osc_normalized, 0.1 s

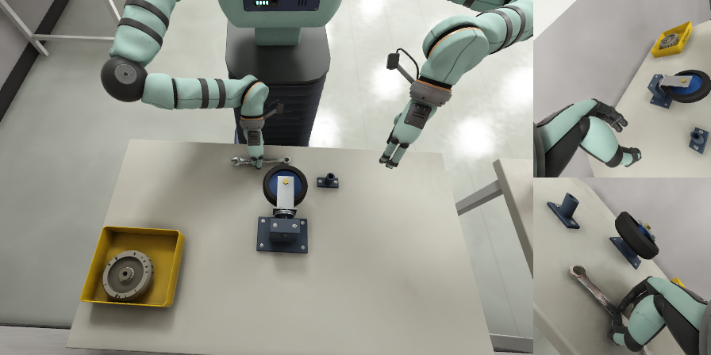R 384 -66 1, 7 0 -100, 100 -1 7, 4, tips 14 25 91, 15 46 92, 5 38 53. L 488 204 235, 0 -1 -100, -91 40 0, 37, tips 12 -14 105, 18 -64 106, 4 -64 105. Base. Camera 779 -53 720, -43 2 -90, 2 100 1

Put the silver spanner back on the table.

[0.000, 0.000, 0.000, 0.000, 0.000, 0.000, 1.00, 0.000, 0.000, 0.000, 0.000, 0.000, 0.000, 0.000, 0.000, 0.000, 0.000, 0.000, 0.000, 0.000, 0.000, 0.000, 0.08, 0.000, 0.000, 0.000, 0.000, 0.000, 0.000, 0.000, 0.000, 0.000, 0.000, 0.000, 0.000]
